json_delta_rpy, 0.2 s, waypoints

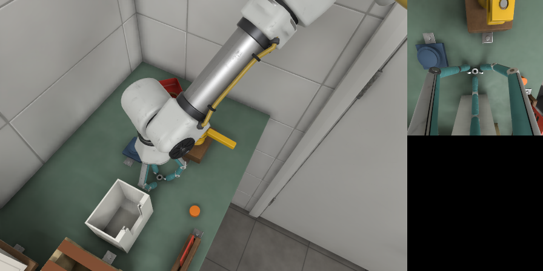R 310 -496 12, 0 0 -100, -58 82 0, 30, tips 0 -22 200, 19 11 199, -19 11 200. Base. Camera 220 -203 674, -1 -55 -83, -99 -9 8

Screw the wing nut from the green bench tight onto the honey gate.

{"arm": {"position": {"x": -0.1, "y": -0.1, "z": -0.4}, "grip": 0.13, "thumb": {"thumb_x": 0.0, "thumb_y": 5.0, "thumb_z": 0.0}, "index": {"index_x": -4.0, "index_y": -2.5, "index_z": 0.0}, "middle": {"middle_x": 3.5, "middle_y": -1.7, "middle_z": 0.0}}, "base": {"forward": -0.1, "left": -0.1, "turn_left": 0.0}}
